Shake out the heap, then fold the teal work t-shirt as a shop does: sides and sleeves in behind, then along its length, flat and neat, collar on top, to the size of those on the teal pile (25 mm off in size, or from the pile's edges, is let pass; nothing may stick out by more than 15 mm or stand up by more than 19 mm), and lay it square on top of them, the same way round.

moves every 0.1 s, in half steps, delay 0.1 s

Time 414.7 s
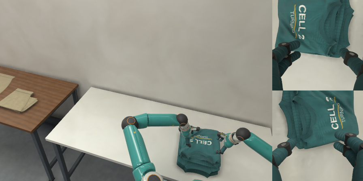C536 R636771470480589542537468587069t500452646i512538647m488537647e700738395 L594772483539589521482530406071t500549646i512461647m488461647e498713454

R505528490502500491500t500509500i500488500m500488500 L496528493508498506500t500491500i500512500m500512500
R506528492502502491500t500510500i500495500m500494500 L494528493506498505500t500491500i500507500m500511500e504498501
R504526493504502493500t500512500i500494500m500494500 L494526495506498505500t500489500i500506500m500506500
R504526493504502493500t500512500m500497500 L494524495507498504500t500488500i500504500m500504500
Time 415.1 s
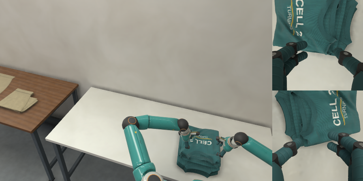C536 R637777468486589544536464586046t500463646i512527647m488526647e701740394 L592778482535590527482534408047t500538646i512473647m488474647e499713454

R504526493502502493500t500505500i500498500m500499500 L496526493508498506500t500488500
R503526495502502493500t500504499i500495499m500495499 L496526495508498506500t500496499i500505499m500504499
R503526495502502491500t500504500i500499500m500499500 L499526496506500505500t500496500i500501500m500501500
R503526495502502491500t500505499i500496499m500497499 L497526497506500505500t500497500
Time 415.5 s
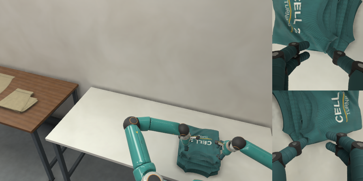C536 R638783467491588546535460585033t500472645i512523647m488522646e701742393 L591783481531589532482539410032t500527646i512478647m488478647e500714455

R505524496504502493500t500510497i500493498m500494498 L498524499508498506500t500497500i500499500m500499500
R505526496504500493500t500502500i500501500m500501500 L497522497508498506500
R503526497502500491500t500499501m500503501 L499522496507498504500
R503524497502502491500 L498524499507498504500
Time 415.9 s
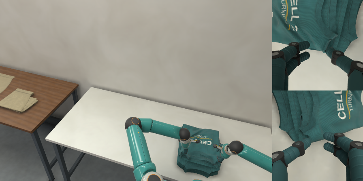C536 R639789466497588548533456584024t500478644i512520646m488520646e701744393 L591789480528589537481543412030t500524646i512477647m488477647e502716456

R503524497504502493500 L496524501507498504500
R504524499504502493500 L498522501508498506500
R504524499503500491500 L500522500508498506500
R504524499503500491500 L500522500508498506500
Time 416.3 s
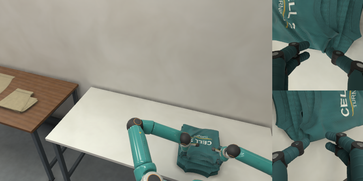C536 R640794466503587550531452582029t500476645i512523646m488523647e700747394 L590794480524587543481547414030t500524646i512477647m488477647e505719457

R504524501504500493500 L500520500507500504500
R505524503504500493500 L498520501507500504500
R505522503503500491500 L499520502508498506500
R505522503503500491500e495504504 L501520502510498505500
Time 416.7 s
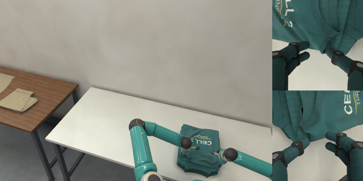C536 R641799466508585552527448581029t500476645i512523646m488523647e700750394 L590798480520586548480551417030t500524646i512477647m488477647e508721458

R506524505504500493500 L501520502510498505500
R506524505504500493500 L501520502507498504500
R503526503502500493500 L501524502506498505500
R502524506502500493500 L501524502506500505500
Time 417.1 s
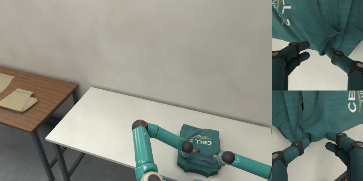C536 R642804467514583554524444579029t500476645i512523646m488523647e698751395 L590803481516583553479556420030t500524646i512477647m488477647e512724459

R502526508 L501524504
R502526508 L502524508
R502522506 L502522506
R501516504 L501516504
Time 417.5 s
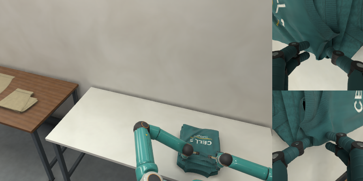C536 R642810468516582555522443579029t500476645i512523646m488523647e697755395 L590808482515582555478557421030t500524646i512477647m488477647e514728460

L501508502
hold
hold
Rt500504500i500496500m500496500 L500502500t500495500i500504500m500504500
R501502502t500505500m500495500 Lt500494500i500505500m500505500
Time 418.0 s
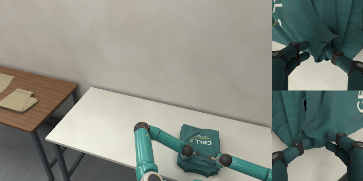C536 R643811469515582555522443579029t500476645i512523646m488522647e697756395 L590809483515582555478557421030t500524646i512477647m488477647e514729460

Rt500505500i500495500m500495500 L501502502t500494500i500505500m500505500
Rt500505500i500495500m500495500 L501502502t500494500i500505500m500505500
R500502500t500505500i500495500m500495500 Lt500494500i500505500m500505500
R501502502t500505500i500495500m500495500 L500502500t500494500i500505500m500505500
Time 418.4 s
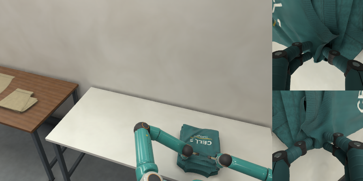C536 R643811469515582555522443579017t500483645i512517646m488517647e697756395 L590810483515582555478557421016t500516646i512483647m488483647e514730460

Rt500505500i500495500m500495500 L500504500t500494500i500505500m500505500
Rt500505500i500495500m500494500 Lt500494500i500505500m500505500
R501502502t500505500i500495500m500494500 L502502499t500494500i500505500m500505500
Rt500505500i500495500m500494500 L502502499t500494500i500505500m500505500
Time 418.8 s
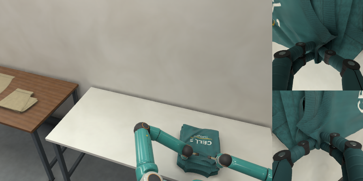C536 R643812469515582555522443579005t500488646i512511647m488511647e696756395 L590811483515582555478557421003t500509646i512489647m488489647e515730460

Rt500505500i500495500m500494500 L500504500t500494500i500505500m500505500
R500502500t500506500i500495500m500493499 Lt500494500i500506500m500506500
Rt500506499i500494499m500492498 L500502500t500495499i500507499m500507499
R501502502t500502499i500492499m500492498 L500502500t500497498i500508499m500508499
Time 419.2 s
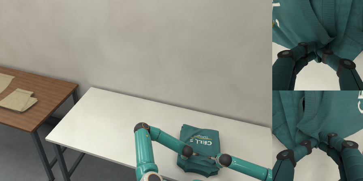C536 R643812469515582555522443579001t500491647i512509648m488508648e696756395 L590811483515582555478557421000t500506648i512492648m488492648e515730460

R501502502m500496498 L500504500t500492496i500506497m500506497
R501502502t500508497i500494497m500493497 Lt500486493i500510495m500509495
Rt500514494i500492495m500490495 Lt500481491i500512494m500512494
Rt500518492i500489494m500486494 Lt500481491i500513494m500513494
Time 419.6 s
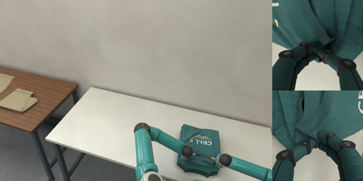C536 R643812470516582555522443579000t500490647i512507648m488507648e696757395 L590812483515582555478557421000t500507647i512493648m488493648e515731460

Rt500518492i500487494m500485493
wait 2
R499502498
R498500494 L499500496
R499500490 L498500492
R498498488 L497500490
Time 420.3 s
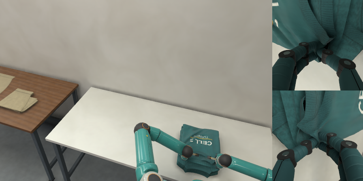C536 R643812469515582555522443579000t500491647i512507648m488507648e696757395 L590812482515582555478557421000t500506647i512493648m488493648e515731460

R497498489 L497500490
R497498489 L497498490e502494501
R497500489 L497498490e502494501
R497500489 L499498490e502498499
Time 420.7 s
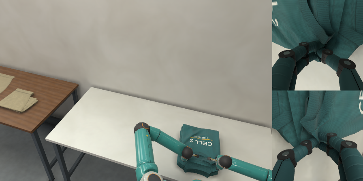C536 R642812466516582555522443579000t500492647i512507648m488507648e697757394 L590811480515582555478557421000t500506647i512493648m488493648e515730460

R497498489 L497498490e499498498
R496498487 L497500490
R496500487 L497502490500500500500
R497498489 L497498490
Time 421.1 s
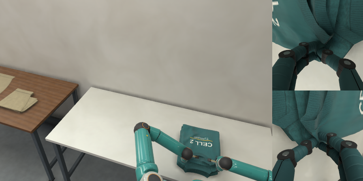C536 R641812464515582555522443579000t500492647i512507648m488507648e697757394 L589811478515582555478557421000t500506647i512493648m488493648e515730460

R498498492 L498498492
R498500494 L498500494
R499500496
L499500498
